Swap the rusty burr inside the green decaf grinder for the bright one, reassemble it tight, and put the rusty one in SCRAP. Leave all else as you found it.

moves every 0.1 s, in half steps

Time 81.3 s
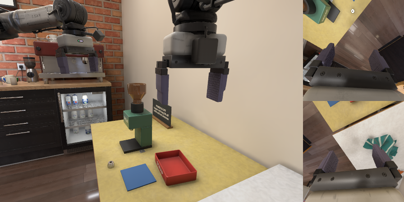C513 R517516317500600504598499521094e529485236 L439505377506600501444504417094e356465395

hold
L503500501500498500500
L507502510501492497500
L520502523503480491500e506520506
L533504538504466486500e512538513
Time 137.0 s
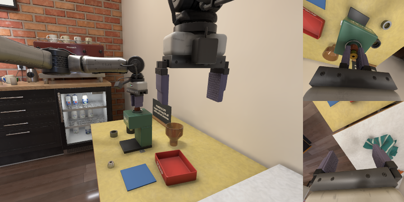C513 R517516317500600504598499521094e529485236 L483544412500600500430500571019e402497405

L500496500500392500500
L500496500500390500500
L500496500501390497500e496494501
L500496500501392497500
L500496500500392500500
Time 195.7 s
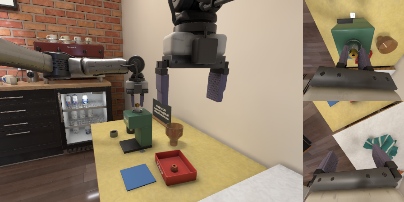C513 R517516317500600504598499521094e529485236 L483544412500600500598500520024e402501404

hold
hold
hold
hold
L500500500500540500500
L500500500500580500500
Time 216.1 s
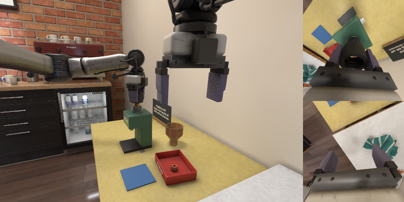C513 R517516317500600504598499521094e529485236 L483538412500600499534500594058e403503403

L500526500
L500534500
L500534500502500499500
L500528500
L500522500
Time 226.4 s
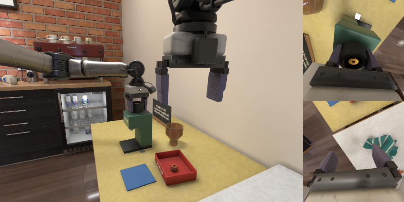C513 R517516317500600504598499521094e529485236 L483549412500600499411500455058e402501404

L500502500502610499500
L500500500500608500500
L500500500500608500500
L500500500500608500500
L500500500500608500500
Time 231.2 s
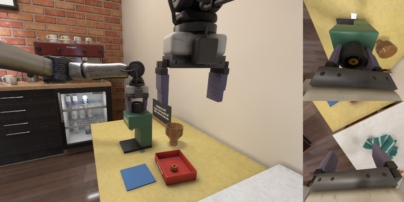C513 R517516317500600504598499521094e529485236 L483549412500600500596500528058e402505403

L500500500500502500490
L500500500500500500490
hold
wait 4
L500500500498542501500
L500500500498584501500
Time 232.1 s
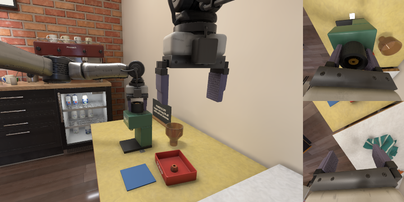C513 R517516317500600504598499521094e529485236 L483549412500600500600500507058e402505403

L500500500498600501500
L500500500499600503500
L500500500499602503500
L500500500501602502500
L500500500501602502500
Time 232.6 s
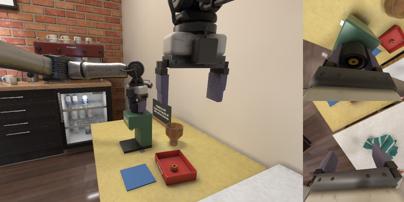C513 R517516317500600504598499521094e529485236 L483549412501600500564499423058e401504403

L500500500501600502500e505488503
L500500500501600504500
L500500500501598504500
L500500500501582504500
L500498500503566501500
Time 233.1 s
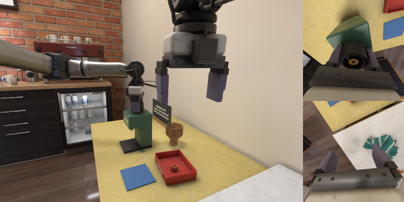C513 R517516317500600504598499521094e529485236 L483549412501600499485499401058e402502404

L500498500503558501500
L500498500503554501500
L500498500503538501500
hold
L502498499502508499500
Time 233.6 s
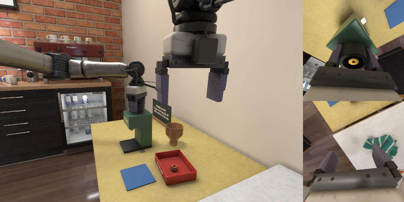C513 R517516317500600504598499521094e529485236 L483549412500600500457500410058e402502404

hold
L502500499500504500515
hold
hold
hold
hold
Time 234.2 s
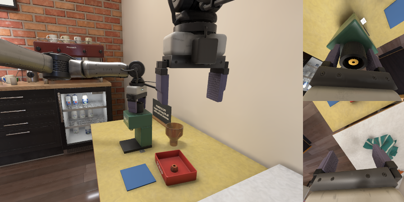C513 R517516317500600504598499521094e529485236 L483549412500600500456500410072e402502404

L498500501
hold
hold
hold
L500480500
L500458500500500500521
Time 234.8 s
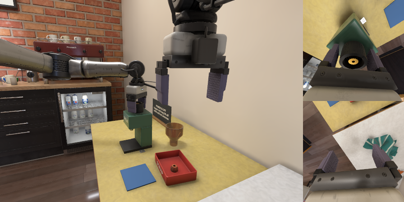C513 R517516317500600504598499521094e529485236 L483548412499600500456499410073e402501404

L500438500501498497500
L502434499499492498500
L511446501496480495500
L521466502498470492500
L530486501497466490500
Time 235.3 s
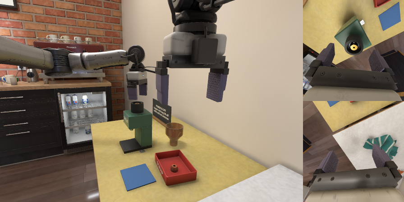C513 R517516317500600504598499521094e529485236 L485533413504600499468500405094e403498404

L535498499497464490500
L536504501499464490500
L537506503501464489500
L534510502500464487500
L534512502501466489500
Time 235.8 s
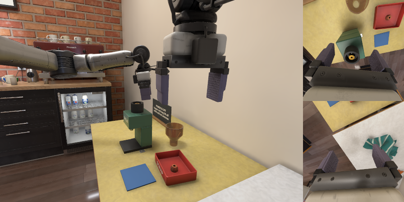C513 R517516317500600504598499521094e529485236 L495534413514599500502500400094e408500403

L532514502501466489500
L532514502501464489500
L531516505503464489500
L528520504503464491500
L528522504505464490500
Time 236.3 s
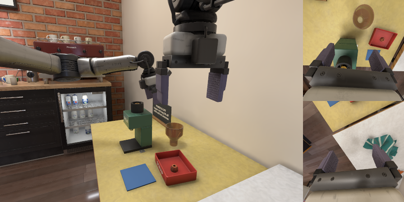C513 R517516317500600504598499521094e529485236 L503539414521597508535500406094e413503402

L526522504505464490500
L526522502505466490500
L524522503505466490500
L525524505508464491500
L525524505508464491500
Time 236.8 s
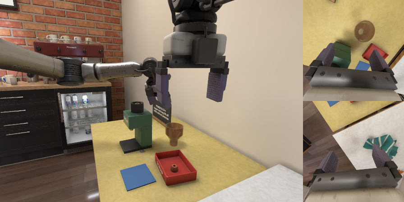C513 R517516317500600504598499521094e529485236 L510545415525594521564500423094e418507400

L525522505508464493500
L524522503508464493500
L524522503508466493500e530508488
L523522505508466493500
L523520505509464495500
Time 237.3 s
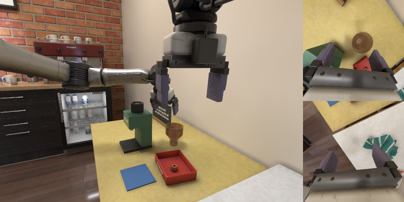C513 R517516317500600504598499521094e529485236 L517551416522591536586500449094e425511396

L522522504509464495500
L524522503510466497500
L522524504510466497500
L522522504511464496500
L522522504512464498500
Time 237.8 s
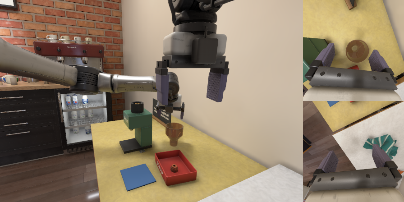C513 R517516317500600504598499521094e529485236 L523557417510586549598500480094e437514390

L524522503508472499500
L523522501506482500500
L513514500504490499500
L504506499
hold
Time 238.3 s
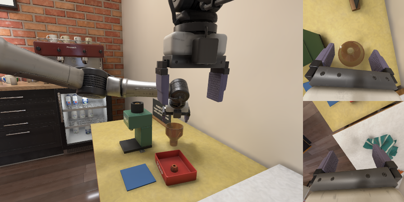C513 R517516317500600504598499521094e529485236 L527562417502584554600500496094e445516384

hold
hold
hold
hold
L498518501
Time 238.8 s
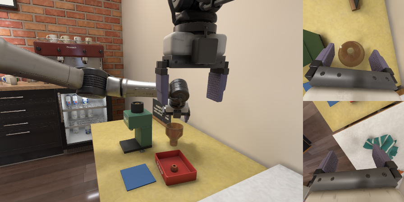C513 R517516317500600504598499521094e529485236 L527562417502584554600500496094e445516384

L498538501
L499554498
L499556498500500500494
L500548500
L500536500
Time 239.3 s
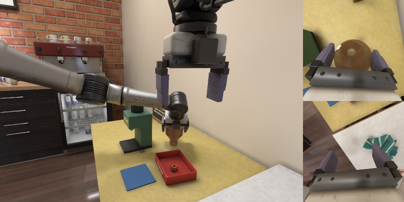C513 R517516317500600504598499521094e529485236 L527575417502584554600500496089e447521381

L500518500
L500504500500500500494
hold
L501500502500500500494
hold
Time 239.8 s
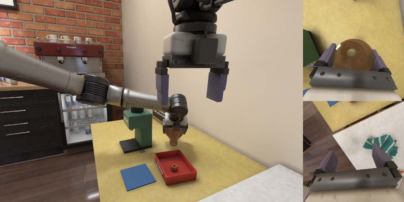C513 R517516317500600504598499521094e529485236 L527577417502584554600500496085e447522380

hold
hold
L500480500
L497460499500502500500
L492434501500510500500
L484416501500516500500
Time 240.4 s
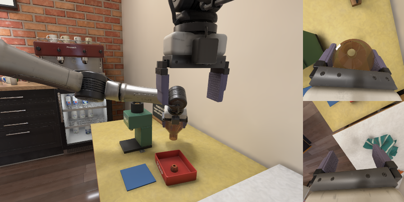C513 R518516317500600504598499521094e529485236 L526566417505584554600500491085e444519384

L471404501500522500500
L464400499500526500500
L461400497498528501500
L461400497499528503500
L461398497501526502500
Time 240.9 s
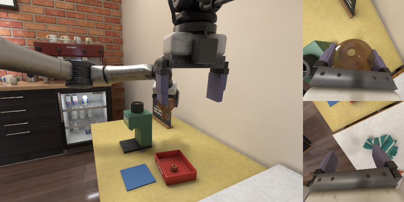C513 R517516317500600504598499521094e529485236 L516539417518584552595500467085e428509396

L460400498500526500500
L451406497498528501500
L438414496498528501500
L424432497500528500500
L411454497500526500500
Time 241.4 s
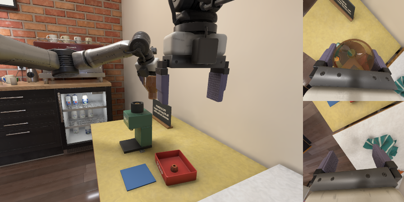C513 R517516317500600504598499521094e529485236 L500517416530584546583500444085e410498403

L410482495500524500500
L420502494498520501500
L448522495498514501500
L477534499
L494524500500502500500
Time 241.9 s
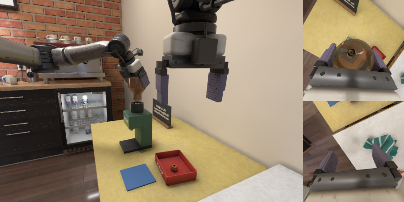C513 R517516317500600504598499521094e529485236 L485521415536584541575500434085e389494405

L500508500
hold
hold
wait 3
L499508498
L499518498
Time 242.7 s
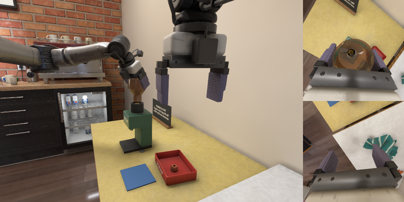C513 R517516317500600504598499521094e529485236 L485522415536584541575500434085e388494405

L497522499
L497518499
L500514500
L500512500
L500508500
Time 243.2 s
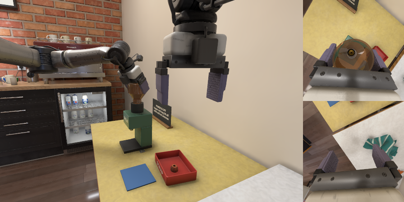C513 R517516317500600504598499521094e529485236 L485526415536584541575500434085e388496405

hold
L500502500
hold
L500502500501500502510
hold
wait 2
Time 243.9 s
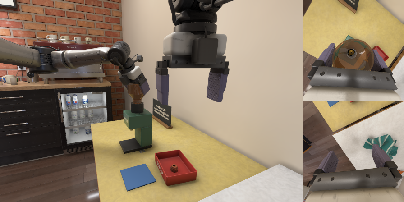C513 R517516317500600504598499521094e529485236 L485527415535584541575500434093e388496405

hold
hold
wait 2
L500480500
L500460500
L500442500
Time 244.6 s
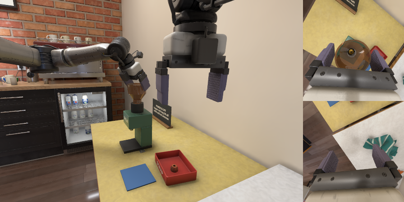C513 R517516317500600504598499521094e529485236 L485521415535584541575501434094e388495405

L499434498
L489434487
L476442470e488474502
L455458449
L438470431
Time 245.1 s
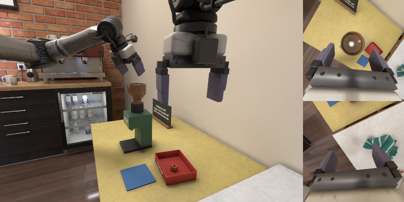C513 R517516317500600504598499521094e529485236 L478506406535584541575501434094e386489405

L431478421
L434480424
L450484440
L464488459
L481496479
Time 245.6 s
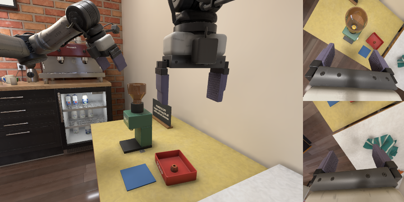C513 R517516317500600504598499521094e529485236 L464502391535584542575501434094e376485404

hold
hold
L502500499
hold
hold
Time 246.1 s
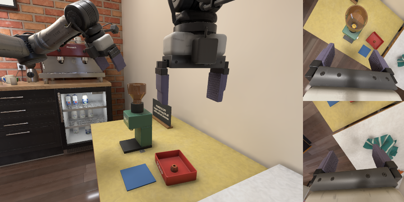C513 R517516317500600504598499521094e529485236 L464502390535584541575501434094e376485404

hold
hold
hold
hold
hold
